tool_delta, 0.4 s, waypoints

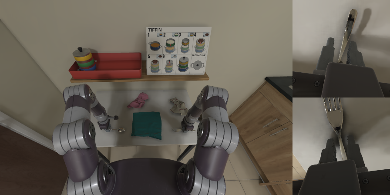R 305 814 389, 1 100 0, 0 -1 100, 24. L -297 797 389, 0 100 -1, 0 1 100, 27. Base. Head 0 48. Camera 833, 0 74 67, 100 0 0

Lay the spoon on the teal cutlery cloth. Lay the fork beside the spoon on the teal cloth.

R500500504500501499500 L498506514500500498500 B500500500
